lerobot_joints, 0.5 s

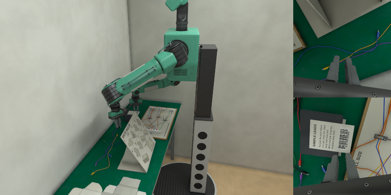R joints 4 24 -34 96 15 -88 -75, 438 -231 102, 4 -12 -99, -95 -32 0, 16. L joints 62 27 -107 89 66 -68 34, 489 120 156, -9 7 -99, 61 79 0, 13. Torso joints 896. Base. Camera 12 1428 990, 18 -90 -41, -98 -18 -3
{"right_j1.pos": 4.4, "right_j2.pos": 24.0, "right_j3.pos": -33.8, "right_j4.pos": 96.3, "right_j5.pos": 15.2, "right_j6.pos": -88.2, "right_j7.pos": -74.6, "right_grip.pos": 15, "left_j1.pos": 62.4, "left_j2.pos": 26.6, "left_j3.pos": -106.8, "left_j4.pos": 89.0, "left_j5.pos": 66.4, "left_j6.pos": -67.6, "left_j7.pos": 33.5, "left_grip.pos": 12, "t1.pos": 896.4, "forward.pos": 0.0, "left.pos": 0.0, "turn_left.pos": 0.0}

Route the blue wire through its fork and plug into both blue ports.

{"right_j1.pos": 11.8, "right_j2.pos": 16.9, "right_j3.pos": -37.9, "right_j4.pos": 86.2, "right_j5.pos": 18.1, "right_j6.pos": -85.7, "right_j7.pos": -81.8, "right_grip.pos": 15, "left_j1.pos": 58.7, "left_j2.pos": 33.3, "left_j3.pos": -106.5, "left_j4.pos": 79.0, "left_j5.pos": 69.5, "left_j6.pos": -60.1, "left_j7.pos": 23.4, "left_grip.pos": 12, "t1.pos": 896.2, "forward.pos": 0.1, "left.pos": -0.1, "turn_left.pos": 0.0}
